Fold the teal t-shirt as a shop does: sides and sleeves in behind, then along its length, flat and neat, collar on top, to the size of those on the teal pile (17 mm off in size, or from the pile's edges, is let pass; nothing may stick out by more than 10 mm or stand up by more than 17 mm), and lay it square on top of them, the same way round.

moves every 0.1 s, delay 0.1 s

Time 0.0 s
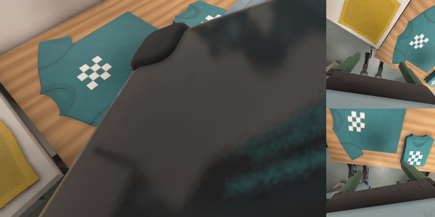C562 R502529342500600500539500592110e578488341 L434528266500600500539500592110e422491191 E432562

hold
B500498498
B499494494
B498489488
B498483481
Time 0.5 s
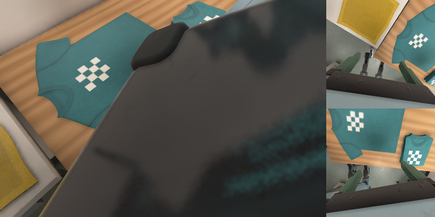C562 R502528342500600500539500592110e578488341 L434528266500600501539499592110e423491191 E432562

B497477475
B496472470
B495469467
B495467465
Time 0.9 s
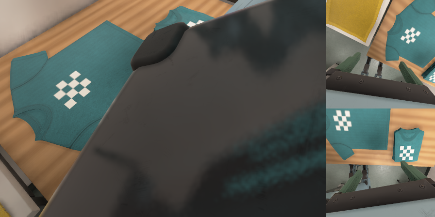C562 R502529342500600500539500592110e576488340 L434528266500600501539499592110e422491188 E432562

B495465463
B494464461
B494465461
B495466463
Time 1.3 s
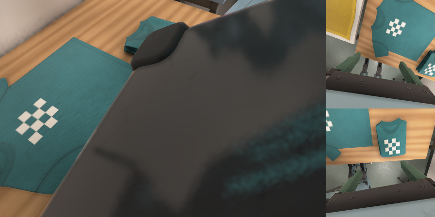C562 R502529342500600500539500592110e576488340 L434528266500600500539500592110e422491188 E432562

B495468466
B496472470
B496476473
B497481478
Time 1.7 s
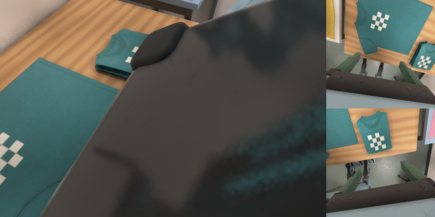C562 R502529342500600500539500592110e576488340 L434528266500600500539500592110e422491189 E432562

B498486485
B499492492
hold
hold
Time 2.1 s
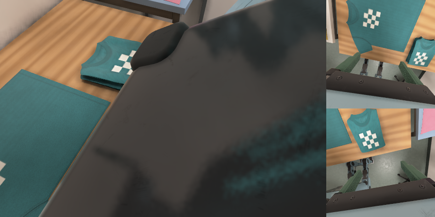C562 R502529342500600500539500592110e578488341 L434528266500600500539500592110e422491191 E432562

hold
E500490
E500467
E500434
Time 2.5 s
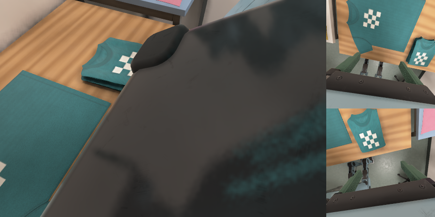C561 R502529342500600500539500592110e578488341 L434528265500600500539500592110e422491191 E432561

E525426
E572447
E615474
E636491
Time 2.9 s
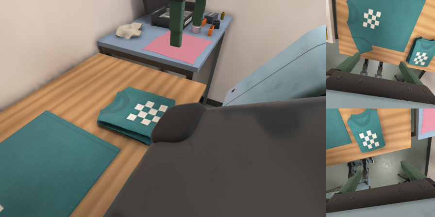C546 R519534336500600500553500585110e594493323 L440533271500600500553500585110e417496200 E441546

E634498
E616499
E586500
E550500
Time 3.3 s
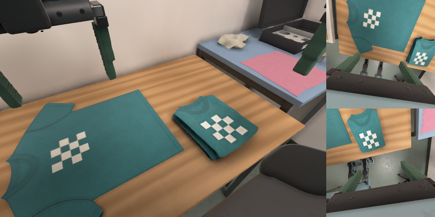C545 R572534310500600500590500544110e629493259 L470533296500600500590500544110e413496247 E473545

hold
hold
hold
hold
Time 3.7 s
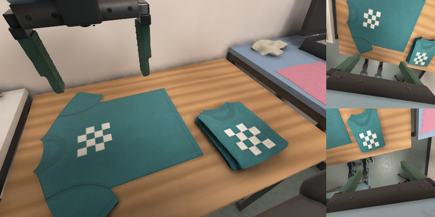C545 R581534300500600500595500533110e631493243 L479533299500600500594500533110e416496257 E480545

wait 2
R500499500 L500499500
R500495500e503500503 L500495500e500505506
R500487499e505496505 L501487499e500507510
R500480500501500500500e505490505 L501480499e502503510
R500474500e503485504 L500474499501500500500e504497508
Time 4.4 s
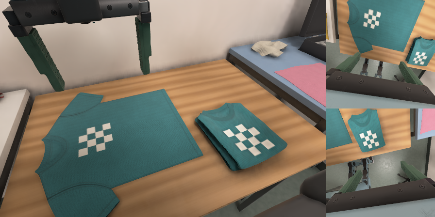C545 R581533300500600500595500533110e632494244 L479532299500600500594500533110e415500260 E480545

R500476499e502483503 L500476500e504492505
R500479499e502482502 L500479500e504489503
R500479500e502481501 L500479500e504488502
R500480500e502481501 L500480500e504487502
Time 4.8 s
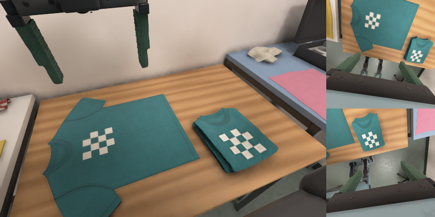C545 R580532302500600501595500532110e632496248 L478531301500600501594499533110e416506265 E480545

R500480500e502481501 L500480500e504487501
R500480501e502481502 L500480500e504488501
R500482501e502481503 L500482500e504489501
R500489501e503483503 L499490501499500500500e502492501
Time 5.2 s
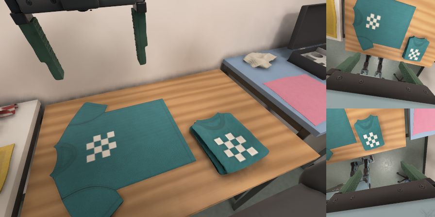C545 R579532305500600501595500533110e632496251 L477531304500600501594499533110e417509268 E480545

R499497501499500500500e502492504 L500499501e501500502
L500502501e501502502
Le500504501
hold
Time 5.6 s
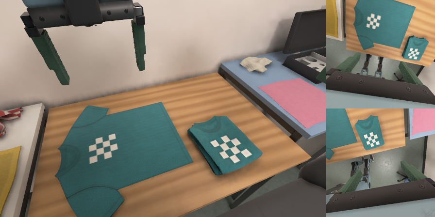C545 R578536308500600500595500532110e631499255 L476535307501600500594499533110e416515271 E480545

hold
R500499500 E503501
E521509
E548521
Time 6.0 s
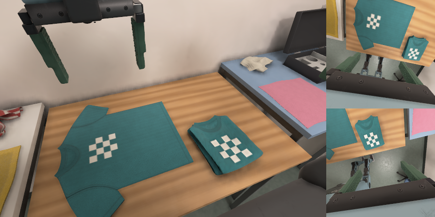C545 R578535308500600500595500532110e631499255 L476535307501600501595499533110e417515271 E480545

E571532
E575534
E555525
hold
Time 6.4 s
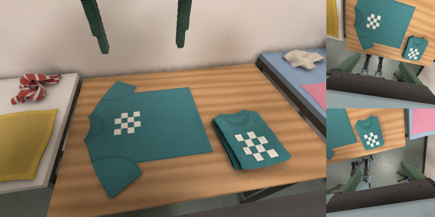C550 R592534292500600500599500513110e634497229 L492533311501600500599499513110e426513288 E492550

hold
hold
hold
hold
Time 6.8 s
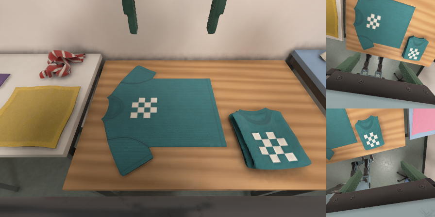C554 R600532278500600500600500498110e632496210 L504531312501600500600499499110e435512299 E500554

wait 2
R501500500
R502501501501500501500
R504502504501499503500
R507503506502499504500
R510505508502499506500e508513500
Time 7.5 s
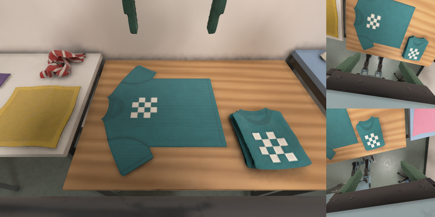C554 R601533279498600501600502499110e633498210 L504531312501600500600499499110e435512299 E500554

R511507509503498507500e509516500
R513509511503498508500e510520502
R515512514504498509500e512526504
R516515517504497510500e513530506
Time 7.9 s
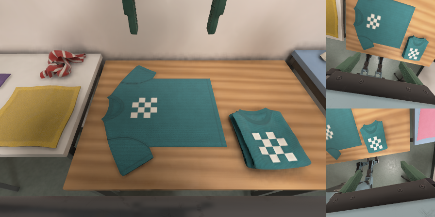C554 R607537284486599505599514502110e637505211 L504532312501600500600499499110e435512299 E500554

R515518519504496511500e512531509
R514523522504495511500e511533511
R512526525505494511500e510536515
R509530527505493510500e508537520
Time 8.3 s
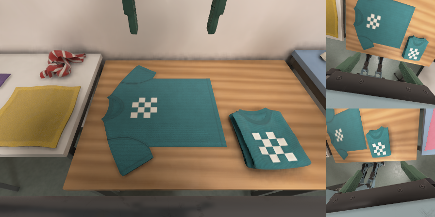C554 R613546292469595510595530510110e642519215 L504532312501600500600499499110e435512299 E500554

R506534530505493510500e506539523
R501537533504491510500
R494540535504490509500e501539532
R487542536504489507500e496533533
